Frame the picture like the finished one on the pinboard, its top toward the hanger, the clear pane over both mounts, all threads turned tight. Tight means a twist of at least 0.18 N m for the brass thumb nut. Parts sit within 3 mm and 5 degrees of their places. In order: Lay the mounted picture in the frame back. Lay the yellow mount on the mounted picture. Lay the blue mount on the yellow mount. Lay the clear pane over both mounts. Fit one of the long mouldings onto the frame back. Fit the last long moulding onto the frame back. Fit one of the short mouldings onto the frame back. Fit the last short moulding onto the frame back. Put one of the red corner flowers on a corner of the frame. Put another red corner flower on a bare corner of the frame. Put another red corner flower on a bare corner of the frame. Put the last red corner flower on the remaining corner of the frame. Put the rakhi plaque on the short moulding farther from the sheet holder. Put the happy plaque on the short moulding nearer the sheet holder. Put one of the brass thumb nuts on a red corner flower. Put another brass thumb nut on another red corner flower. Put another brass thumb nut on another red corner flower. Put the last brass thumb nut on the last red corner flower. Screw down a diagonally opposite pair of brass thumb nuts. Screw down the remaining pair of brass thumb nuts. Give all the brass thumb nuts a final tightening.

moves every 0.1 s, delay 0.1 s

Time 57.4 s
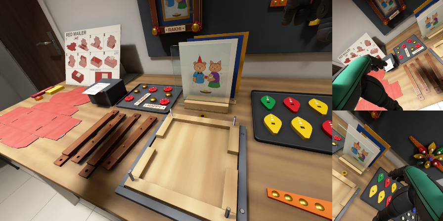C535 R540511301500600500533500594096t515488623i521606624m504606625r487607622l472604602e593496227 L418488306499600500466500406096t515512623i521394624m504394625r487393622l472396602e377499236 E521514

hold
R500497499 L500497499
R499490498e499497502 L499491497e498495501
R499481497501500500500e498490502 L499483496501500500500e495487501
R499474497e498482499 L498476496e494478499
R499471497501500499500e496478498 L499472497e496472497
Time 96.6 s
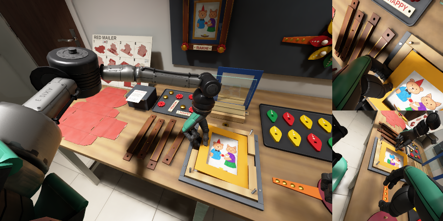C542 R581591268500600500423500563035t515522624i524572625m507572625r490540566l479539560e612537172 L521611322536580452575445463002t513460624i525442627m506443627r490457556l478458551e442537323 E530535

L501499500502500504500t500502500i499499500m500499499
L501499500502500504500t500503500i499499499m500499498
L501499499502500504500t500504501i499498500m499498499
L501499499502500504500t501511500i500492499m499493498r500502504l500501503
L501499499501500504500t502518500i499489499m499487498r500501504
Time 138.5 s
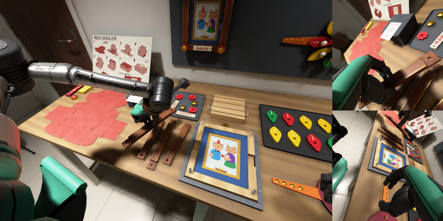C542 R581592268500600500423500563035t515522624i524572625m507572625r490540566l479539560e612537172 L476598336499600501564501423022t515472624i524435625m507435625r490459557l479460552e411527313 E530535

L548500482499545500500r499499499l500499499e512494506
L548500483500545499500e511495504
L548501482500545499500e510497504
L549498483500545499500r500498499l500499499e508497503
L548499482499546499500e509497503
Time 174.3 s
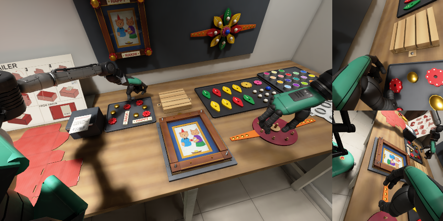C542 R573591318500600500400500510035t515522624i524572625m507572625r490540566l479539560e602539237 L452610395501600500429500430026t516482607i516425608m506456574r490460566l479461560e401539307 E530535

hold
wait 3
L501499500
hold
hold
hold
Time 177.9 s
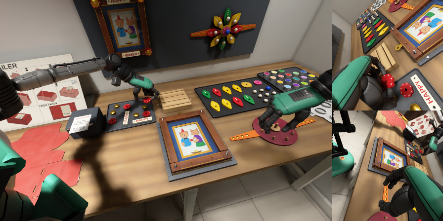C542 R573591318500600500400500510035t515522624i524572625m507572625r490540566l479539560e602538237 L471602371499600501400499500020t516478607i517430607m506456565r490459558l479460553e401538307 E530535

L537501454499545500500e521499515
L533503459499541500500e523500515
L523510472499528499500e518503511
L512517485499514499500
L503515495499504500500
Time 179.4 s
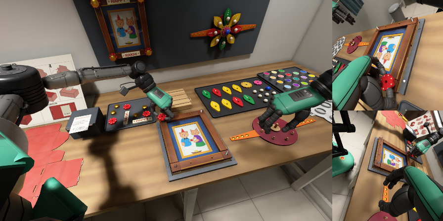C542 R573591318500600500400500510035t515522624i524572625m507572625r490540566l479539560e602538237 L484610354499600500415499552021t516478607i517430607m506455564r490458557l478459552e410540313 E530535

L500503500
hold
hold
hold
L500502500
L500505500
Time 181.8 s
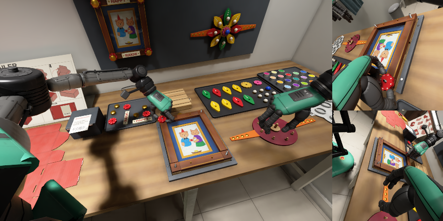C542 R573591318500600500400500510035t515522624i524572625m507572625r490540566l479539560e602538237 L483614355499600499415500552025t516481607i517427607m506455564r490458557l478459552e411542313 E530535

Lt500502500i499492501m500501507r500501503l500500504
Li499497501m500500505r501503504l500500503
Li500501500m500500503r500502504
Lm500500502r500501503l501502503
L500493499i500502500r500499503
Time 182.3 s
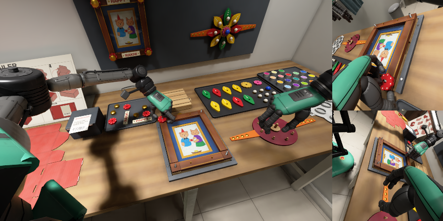C542 R573591318500600500400500510035t515522624i524572625m507572625r490540566l479539560e602538237 L483614354499600499415500552031t516484607i516420608m506456573r490461564l478459557e411542313 E530535

L500481500i500501500m500500501l501501503
L495470503500498500500
L488463509500493500500
L475469517500487500500e483490490
L463482526500480500500e480493486
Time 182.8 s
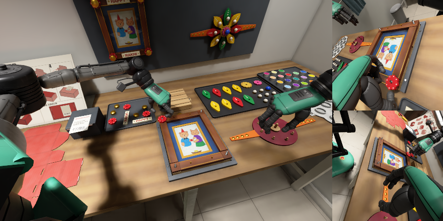C542 R573591318500600500400500510035t515522624i524572625m507572625r490540566l479539560e602538237 L481604356499600499413500549030t516484607i516422608m506457574r490460566l479461560e408539312 E530535

L453496532500476500500e480497485
L451500534501475500500
L451501534501475500500
L452500535501474500500
L452499535500474500500
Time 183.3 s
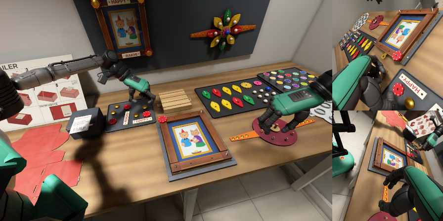C542 R573592319500600500400500510035t515522624i524572625m507572625r490540566l479539560e602539237 L460600371500600499401500513030t516484607i516422608m506457574r490460566l479461560e399538306 E530535

L452499534501474500500
L457505530501478500500
L466515523501483500500
L480524514500489501500
L491527507
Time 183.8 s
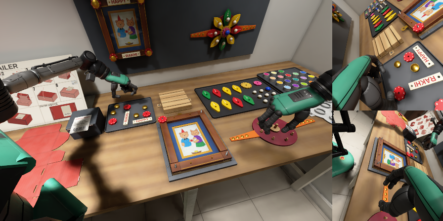C542 R574592319500600500400500510035t515522624i524572625m507572625r490540566l479539560e602539237 L438604387501600500404501471030t516484607i516422608m506457574r490460566l479461560e398540304 E530535

L498522502e505501504
L500511500501500500500e502499502
L501502499
hold
hold
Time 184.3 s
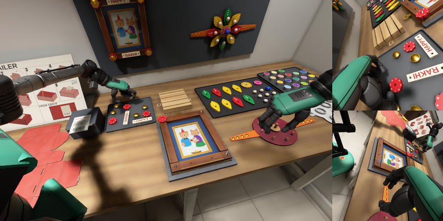C542 R573592318500600500400500510035t515522624i524572625m507572625r490540566l479539560e602538237 L436611388500600500405500468030t516484607i516422608m506457574r490460566l479461560e399540305 E530535

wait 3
L501499500
hold
hold
L500499500
hold
L500501500t500498500i500503500
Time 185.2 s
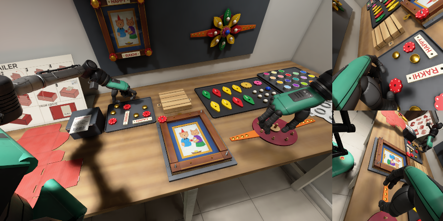C542 R573592318500600500400500510035t515522624i524572625m507572625r490540566l479539560e602538237 L437611388500600500405500468030t516484607i516422608m506457574r490460566l479461560e399540305 E530535

L499508500i500502500l500500499
L499516500t501495499i501504499m500500497r500500497l500500497
L500521500t500499499i500502499m500500501r499500500l500501500
L500521500i500501500m500500501r500500501l500500501
L500517500t500501500
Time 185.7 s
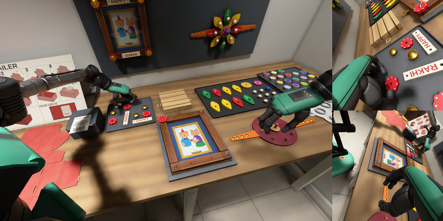C542 R573592318500600500400500510035t515522624i524572625m507572625r490540566l479539560e602538237 L437617388500600500405500468025t516481606i516425607m506457573r490460565l479461559e400542306 E530535

L499512499
L499506499
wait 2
Lt500498500i500503500
Lt501496500i501505500
L500500500t501496500
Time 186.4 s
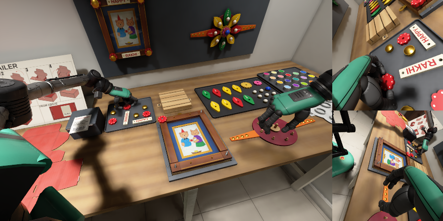C542 R573592318500600500400500510035t515522624i524572625m507572625r490540566l479539560e602538237 L436621388500600500405500468024t516481606i516427608m506456574r490460566l479461560e402544307 E530535

Lt501497500i501505500
Lt499500500i500501500r500500499
Lt499498499i500503498m500500497r500500497l500500497
L500497500t500498499l501500497
L500485500t501496499i501505499m500500497r500500497
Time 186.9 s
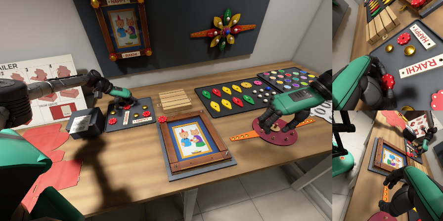C542 R573592318500600500400500510035t515522624i524572625m507572625r490540566l479539560e602538237 L436621388500600500405500468021t516479606i517429607m506456573r490460564l478461558e402544307 E530535

L501470499500501500500m500500497r500500497l501499498
L504456493500506500500m500500497r500500497l500500498
L510453485499513500500m500500497r500500497l500500498
L520467470499526500500m500500497r500499497l500500498
L529485457499539500500
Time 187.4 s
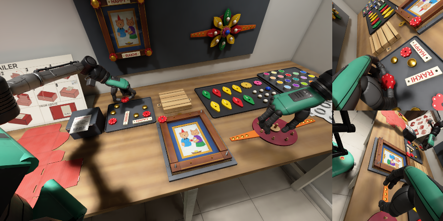C542 R573592319500600500400500510035t515522624i524572625m507572625r490540566l479539560e602539237 L439605385500600500402500480021t517478607i517430608m506456568r490460560l479460555e398540304 E530535

L535498448499547500500m500500497l500499498e502497501
L536500447499549500500e506497505
L537500446499549500500t499497499m500499498r499499499e509497508
L537500446499549500500
L537500446499549499500
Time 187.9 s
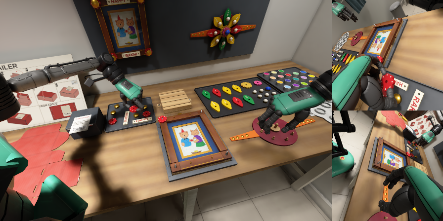C542 R573592318500600500400500510035t515522624i524572625m507572625r490540566l479539560e602539237 L455603360499600501417499555021t517478607i517430608m506456564r490459558l478459553e398538305 E530535

L536501446499549499500
L536501446499548500500
L537500446499548500500e526498518
L537500446499548500500e530497519
L536500446499548500500e536498520
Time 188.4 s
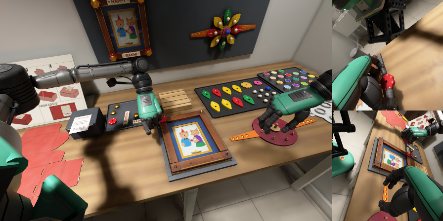C542 R573592318500600500400500510035t515522624i524572625m507572625r490540566l479539560e602538237 L473603333500600501484499599021t516478607i517430608m506455564r490458558l478459553e406538311 E530535

L536500446499548501500e541500520
L535500447499548500500e546500519
L534500449499545500500e550500517
L530502455499540500500e549500513
L520510469499527500500
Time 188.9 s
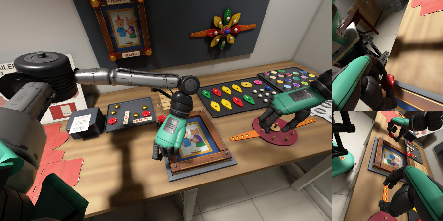C542 R573591318500600500400500510035t515522624i524572625m507572625r490540566l479539560e602538237 L490603308500600501561500579021t516478607i517430608m506455564r490458558l478459553e426537320 E530535

L510516484499514500500
L503514495
hold
hold
hold
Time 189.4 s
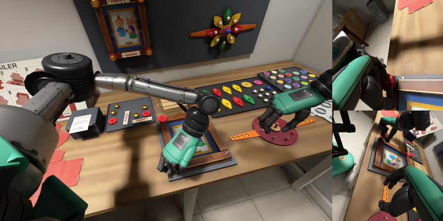C542 R573591318500600500400500510035t515522624i524572625m507572625r490540566l479539560e602538237 L494608301499600500575501566021t516478607i517430608m506455564r490458558l478459553e437539322 E530535

hold
L500503500501499499500
L500506500501499498500
L500506500501499498500
L500504500
L500504500
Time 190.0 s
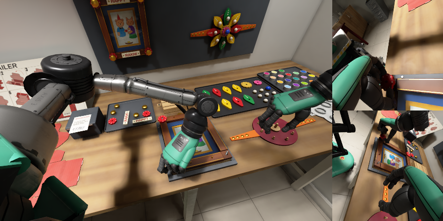C542 R573591318500600500400500510035t515522624i524572625m507572625r490540566l479539560e602538237 L495609302501600501574498567021t516478607i517430608m506455564r490458558l478459553e436540322 E530535

L500504500
hold
hold
hold
Lt501497499i500504499r500499499
hold
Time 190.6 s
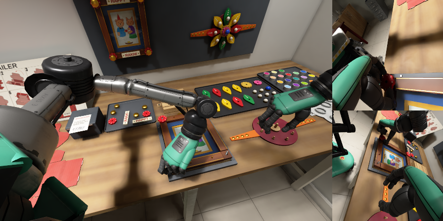C542 R573591318500600500400500510035t515522624i524572625m507572625r490540566l479539560e602538237 L495611302502600501574498568021t516478607i517429608m506455564r490458558l478459553e436541322 E530535

L499500499
hold
hold
hold
L500502500500501500500
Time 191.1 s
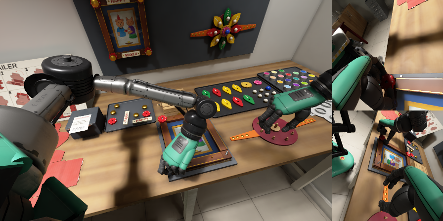C542 R573591318500600500400500510035t515522624i524572625m507572625r490540566l479539560e602538237 L494611302502600501574498568021t517478607i517429608m506455564r490458557l478459552e436541322 E530535

L500504500500502500500
L500506500500502499500
L500506499500502499500
hold
hold
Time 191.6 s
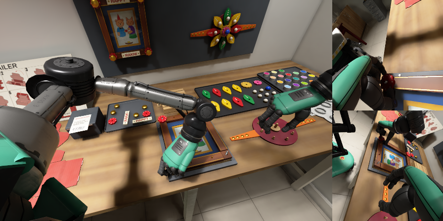C542 R573591318500600500400500510035t515522624i524572625m507572625r490540566l479539560e602538237 L495613301502600501576498565021t517478607i517429608m506455564r490458557l478459552e437542322 E530535

hold
Lt500498499i501502499
Lt499500500i500501500
Lt500501500i500499500
Lt500502500i500498500
Lt500503500i500498500
Lt498503500i499497500
Lt499505501i499494500m500501504r500502502l500500502
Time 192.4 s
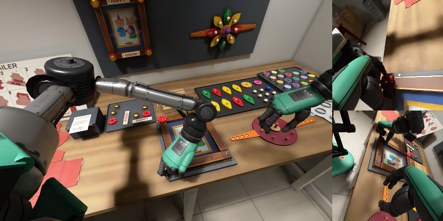C542 R573591318500600500400500510035t515522624i524572625m507572625r490540566l479539560e602538237 L495613301502600501576497565024t517481607i517427608m506455564r490458557l478459552e437542322 E530535

Lt499503500i499495500m500500506r500501504
Lm500500506l500501505
Lm500500506r500500502
Lr500500502l500500503
Lr500500502
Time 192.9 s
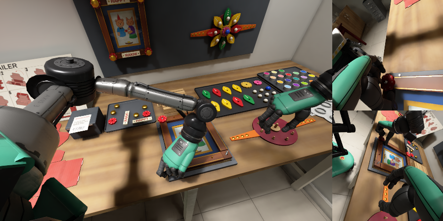C542 R573591318500600500400500510035t515522624i524572625m507572625r490540566l479539560e602538237 L495613301502600501576497565031t516485607i516422608m506456571r490459561l478460557e437542322 E530535

L500492500m500500501r500500502l501500501
L500479500r500500502
L493468506500497500500r500500502
L482465515499491500500r500500502l500501501e473483495
L469473527499483500500e459486490
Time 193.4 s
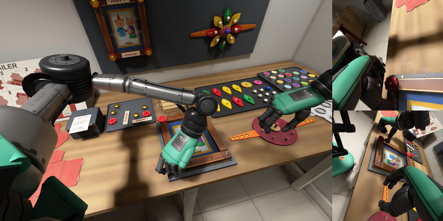C542 R573591318500600500400500510035t515522624i524572625m507572625r490540566l479539560e602538237 L494606302503600501575497566031t516485607i516422608m506456574r490459564l479460558e435539322 E530535

L458486535500477501500r500501501e451493485
L451497541500474501500e449500481
L450500543499473501500e454501479
L451500543499473501500l501500500
L451499542500473501500
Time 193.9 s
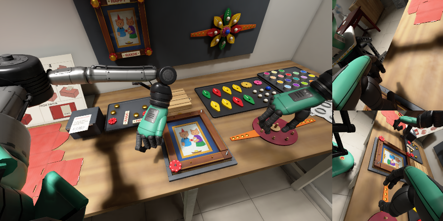C542 R573591318500600500400500510035t515522624i524572625m507572625r490540566l479539560e602538237 L474599319502600501545499589031t516485607i516422608m506456574r490460566l478461559e412536314 E530535

L450500542500473501500
L450500542500474501500
L451500543500474501500
L451500542500473501500
L451500542500473501500
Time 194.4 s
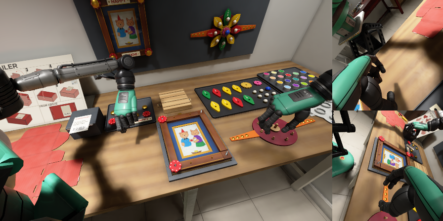C542 R573592318500600500400500510035t515522624i524572625m507572625r490540566l479539560e602539237 L449600340501600500500500600031t516485607i516422608m506456574r490460566l479461559e399537306 E530535

L452500543501473501500e502497502
L456505539501476501500
L463513533501480501500
L476522522500487501500
L489528512501493501500
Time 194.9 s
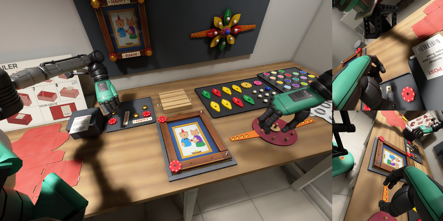C542 R573592318500600500400500510035t515522624i524572625m507572625r490540566l479539560e602539237 L425603361501600499456501590031t516485607i516422608m506456574r490460566l479461559e402539308 E530535

L499524504
L501513500
hold
hold
hold
